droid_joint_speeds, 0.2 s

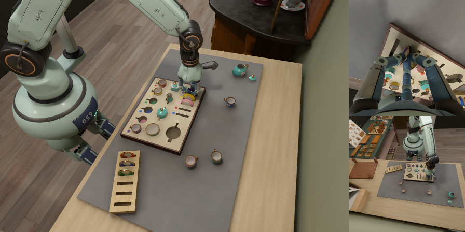R joints -23 36 98 -4 40 117, 465 204 62, 0 0 -100, -2 -100 0, 2, tips 0 -11 147, 7 4 146, -7 4 145. Torso joints 280. Base. Camera 660 -344 682, -28 53 -80, 93 36 -8

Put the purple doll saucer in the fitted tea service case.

[0.00, 0.00, 0.00, 0.00, 0.00, 0.00, 0.97, 0.000, -0.046, 0.016, 0.026, 0.031, 0.011, -0.020, 0.031, 0.010, 0.000, 0.000, 0.000, 0.00]
